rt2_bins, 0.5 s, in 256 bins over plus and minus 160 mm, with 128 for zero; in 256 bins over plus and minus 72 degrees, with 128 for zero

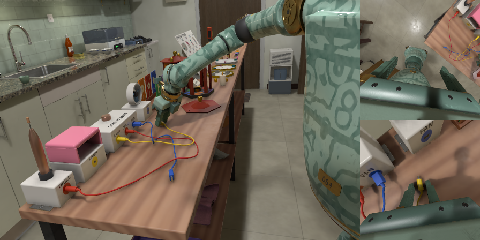R 414 -603 18, 32 -35 -88, -73 -69 0, 30. L 412 -5 437, 0 0 -100, 0 -100 0, 110. Base. Camera 444 367 406, -10 -92 -37, -99 14 -9

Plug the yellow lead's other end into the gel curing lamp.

0 127 128 127 128 128 128 255 128 128 128 128 128 128 0 128 128 128
